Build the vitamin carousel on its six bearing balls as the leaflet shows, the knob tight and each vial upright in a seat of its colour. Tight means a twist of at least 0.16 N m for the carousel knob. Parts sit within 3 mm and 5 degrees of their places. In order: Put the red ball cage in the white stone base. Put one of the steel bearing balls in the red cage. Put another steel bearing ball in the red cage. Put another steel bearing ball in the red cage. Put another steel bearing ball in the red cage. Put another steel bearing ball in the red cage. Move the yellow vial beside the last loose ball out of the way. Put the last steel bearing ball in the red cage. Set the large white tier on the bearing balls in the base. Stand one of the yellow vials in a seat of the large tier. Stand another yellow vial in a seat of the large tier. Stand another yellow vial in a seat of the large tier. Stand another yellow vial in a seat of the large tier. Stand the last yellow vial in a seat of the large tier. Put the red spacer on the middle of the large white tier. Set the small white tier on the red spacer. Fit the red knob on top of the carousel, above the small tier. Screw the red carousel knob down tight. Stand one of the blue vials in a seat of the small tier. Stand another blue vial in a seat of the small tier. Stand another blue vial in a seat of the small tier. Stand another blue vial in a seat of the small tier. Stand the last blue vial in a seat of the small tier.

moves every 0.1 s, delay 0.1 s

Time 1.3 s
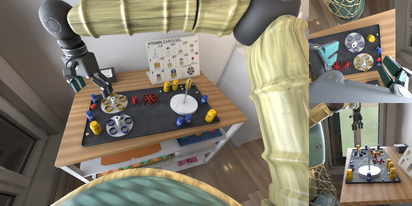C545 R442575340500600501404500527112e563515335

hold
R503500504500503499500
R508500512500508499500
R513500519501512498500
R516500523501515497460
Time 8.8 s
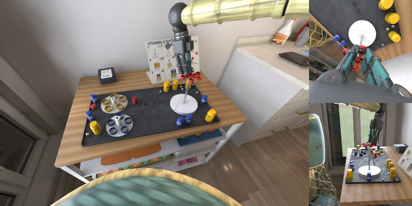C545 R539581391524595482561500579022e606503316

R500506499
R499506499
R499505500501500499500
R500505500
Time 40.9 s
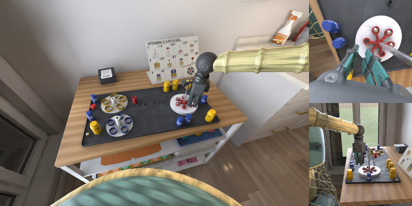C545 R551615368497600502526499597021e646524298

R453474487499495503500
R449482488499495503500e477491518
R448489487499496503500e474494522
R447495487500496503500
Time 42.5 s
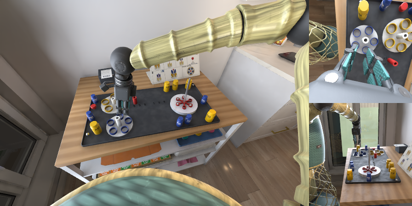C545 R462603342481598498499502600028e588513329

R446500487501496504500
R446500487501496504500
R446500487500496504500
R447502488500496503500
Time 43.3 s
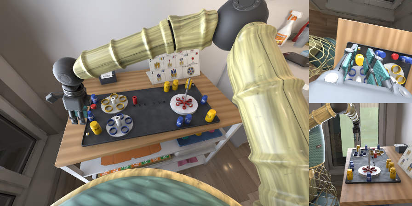C545 R416607331472596495486501599028e548520337

R493541499501496504500e493523509
R499531500501498503500e498516506
R501517500500499501500e500508503
hold
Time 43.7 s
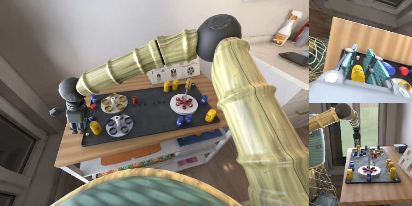C545 R411623330468595494480500598028e543529340

hold
hold
hold
R500510500
R501517500500500501500
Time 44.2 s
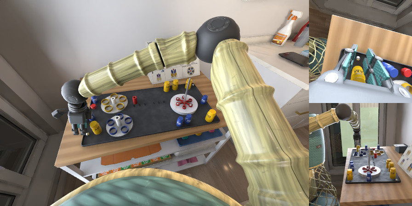C545 R411625330468595494479500598028e543531341

R500513500
hold
hold
hold
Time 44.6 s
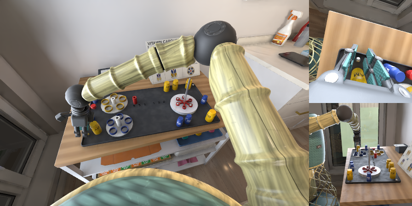C545 R411630330467594493479500598028e542533341

hold
R500506499
R500512499500500500472
R500510499
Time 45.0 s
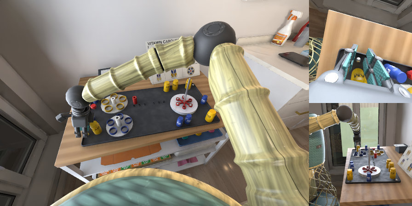C545 R411632329467594493479500598028e542533342

hold
hold
hold
hold
R500484500500500499500
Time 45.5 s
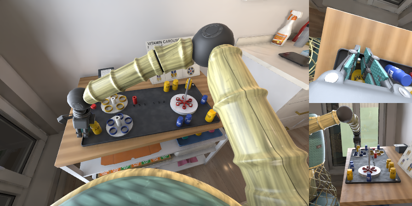C545 R411633329467594493479500598014e542534342

R501467500501501499500
R505456501501502498500
R511455503501503497500
R526466509501504496500e522473490
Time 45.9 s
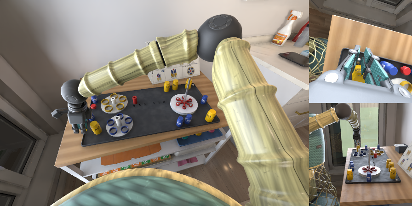C545 R412621330469595495481499598014e544527340

R540480514501505495500
R547490516500504496500
R549498517500504496500
R550502517501504496500
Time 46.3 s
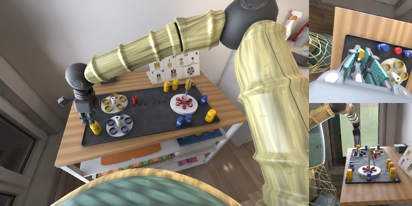C545 R428610335474597499487498599014e557518336

R551502517501504496500
R551502517501503496500
R550504517501503496500
R550505517501504496500e536494489
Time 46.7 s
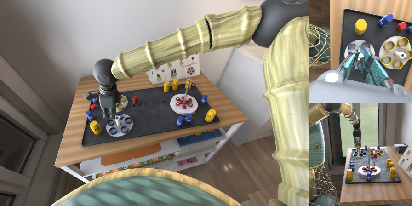C545 R452611344479598502493497600014e580516332

R550506516501504496500
R550506516501503496500
R550507517501503496500
R549506517501504496500
